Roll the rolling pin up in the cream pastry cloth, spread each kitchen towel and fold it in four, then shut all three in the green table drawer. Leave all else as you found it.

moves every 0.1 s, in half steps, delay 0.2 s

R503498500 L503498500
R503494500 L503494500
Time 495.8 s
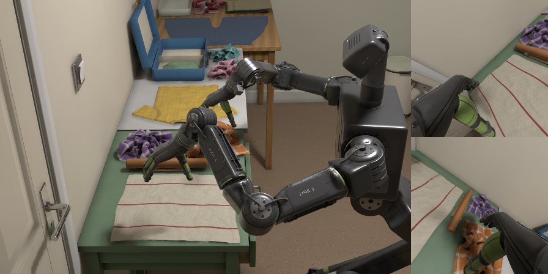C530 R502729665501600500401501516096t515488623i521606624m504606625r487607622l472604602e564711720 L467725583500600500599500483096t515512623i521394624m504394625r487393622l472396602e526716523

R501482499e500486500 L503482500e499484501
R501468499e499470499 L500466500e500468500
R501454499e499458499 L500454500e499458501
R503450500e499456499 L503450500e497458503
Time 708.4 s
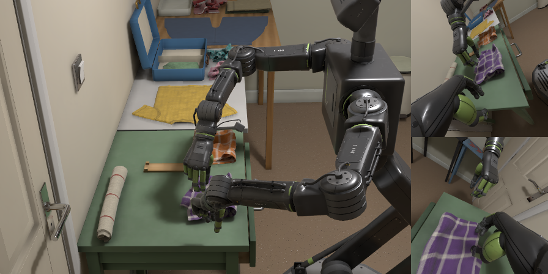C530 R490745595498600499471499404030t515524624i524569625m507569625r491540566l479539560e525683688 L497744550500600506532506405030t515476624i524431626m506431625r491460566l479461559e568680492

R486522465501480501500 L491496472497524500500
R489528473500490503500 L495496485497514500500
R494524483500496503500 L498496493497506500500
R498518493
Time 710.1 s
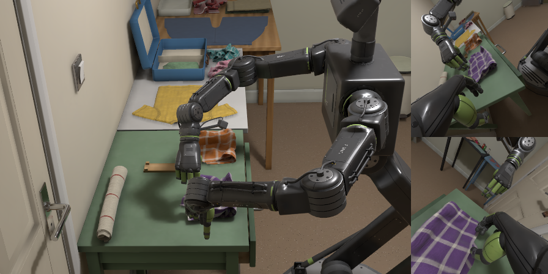C530 R484747601500600499498499400036t515521624i524572625m507572625r491540566l479539560e525689684 L492744549500600503506503400045t515483624i524423626m506423625r491460566l479461559e559681497

R507510573 L493506598501502501500e456512535
R506514555 L492508595503504500500e454510539
R504514537 L494514585e457510539
R502510521 L496520571e463510536
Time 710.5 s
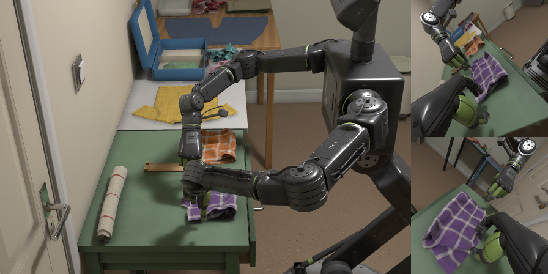C530 R485748618500600499498499400036t515521624i524572625m507572625r491540566l479539560e529689700 L490746570500600503504503400045t515483624i524423626m506423625r491460566l479461559e550682503

R503504508 L497522552
L500524538
L501520525501500501500
L502512516
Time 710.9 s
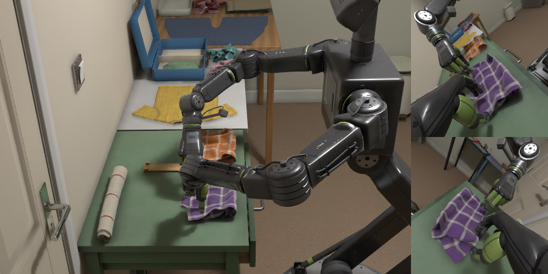C530 R486751622500600499498499400036t515521624i524572625m507572625r491540566l479539560e530691704 L489751584500600504503504400045t515483624i524423626m506423625r491460566l479461559e542684511

L502504507
hold
hold
R501508501 L501506501
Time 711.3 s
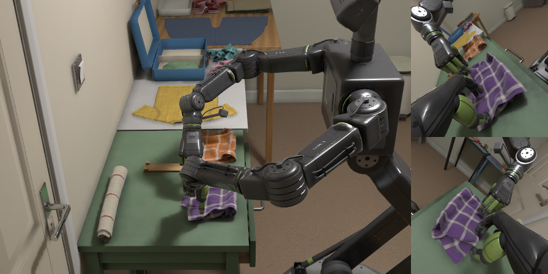C530 R486751622500600499498499400036t515521624i524572625m507572625r491540566l479539560e530691704 L489754587500600504503504400045t515483624i524423626m506423625r491460566l479461559e541686513

R501518501 L502516504
R501528501 L502520507
R501532501 L502518504
R503530500
R501520501 L503500503
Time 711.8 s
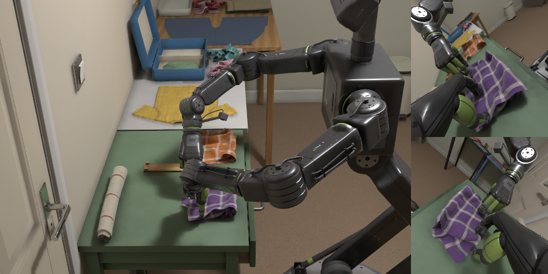C530 R485754622500600499498499400036t515521624i524572625m507572625r491540566l479539560e531693703 L489757588500600504503504400045t515483624i524423626m506423625r491460566l479461559e540688514

R503510503
hold
R501498501
hold
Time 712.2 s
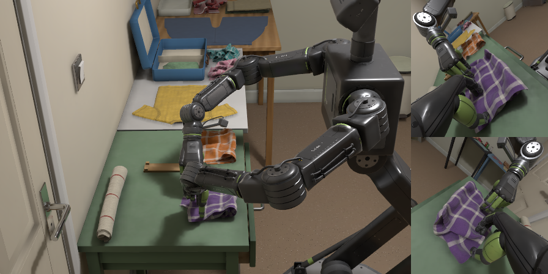C530 R486760622500600499498499400036t515521624i524572625m507572625r491540566l479539560e531696702 L489758588500600504503504400045t515483624i524423626m506423625r491460566l479461559e540689514

hold
L501500501
L501502501
L501504501
L501504501
L503504500
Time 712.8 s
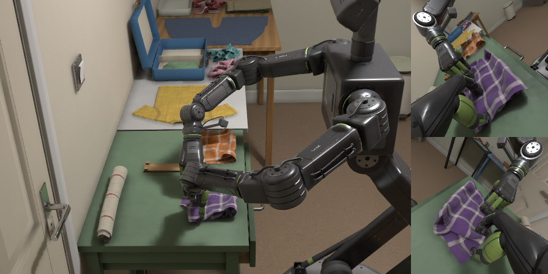C530 R486760622500600499498499400036t515521624i524572625m507572625r491540566l479539560e531696702 L489759588500600504503504400045t515483624i524423626m506423625r491460566l479461559e540689515

L503502500
L501502501
L501504501
hold
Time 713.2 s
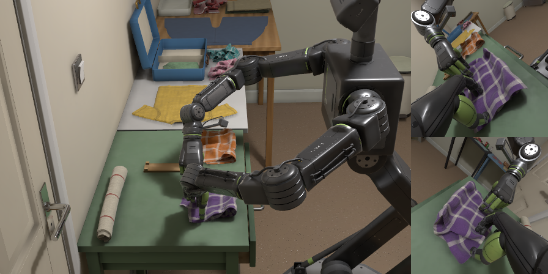C530 R486760622500600499498499400036t515521624i524572625m507572625r491540566l479539560e531696702 L489760588500600504503504400045t515483624i524423626m506423625r491460566l479461559e540690515

hold
Lt500501501
L501504501497500500500
L501506501494500500500
L503506500494500500500
L503506500t499501500
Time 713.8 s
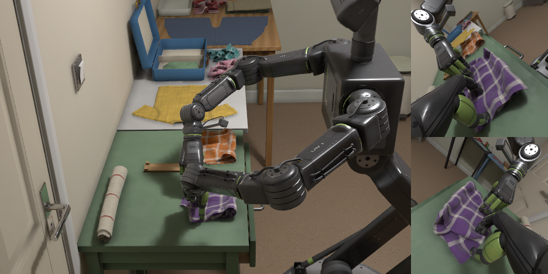C530 R486760622500600499498499400036t515521624i524572625m507572625r491540566l479539560e531696702 L489760588500600504503504400045t515483625i524423626m506423625r491460566l479461559e540690515

hold
L503508500
hold
hold
Rt500506500i500495500m500496500 Lt499495500i500505500m500504501
